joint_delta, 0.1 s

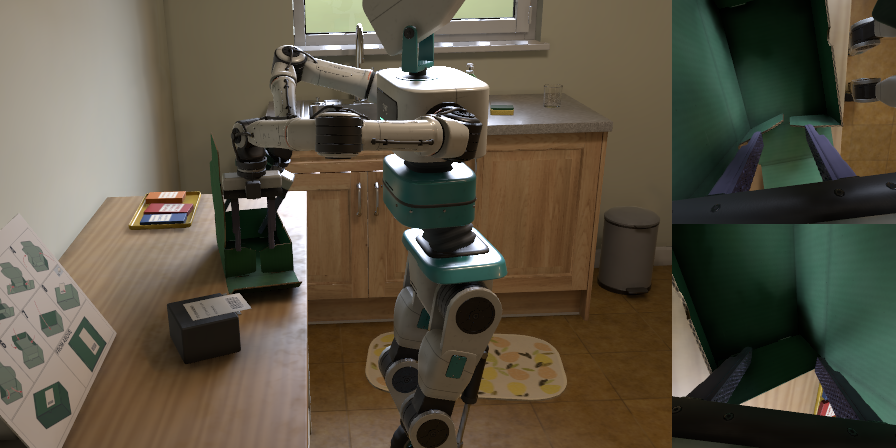R joints 108 17 -118 110 71 -78 19, 493 -104 68, 46 -22 -86, 85 -18 50, 96. L joints 101 29 -105 94 99 -79 -27, 480 115 83, 2 -1 -100, -100 0 -2, 64. Torso joints 393. Base. Camera 562 1749 727, -15 -93 -35, -98 17 -2

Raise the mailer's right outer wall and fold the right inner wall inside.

R494529484514479535442499 L491493494488499501495501 T499
